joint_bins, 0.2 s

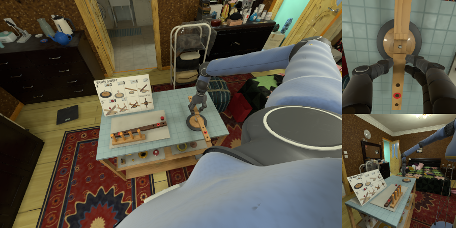R joints 67 76 -97 103 -63 -9 47, 555 -592 101, -3 3 -100, 38 93 2, 26, tips 0 -24 176, 15 24 178, -15 24 178. Torso joints 872. Base. Head -34 52. Camera 117 -53 940, 50 -34 -80, -56 -83 0

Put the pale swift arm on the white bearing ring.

127 127 128 127 130 128 127 19 128 128 128 128 128 128 128 128 128 128 128 128 128 128 128
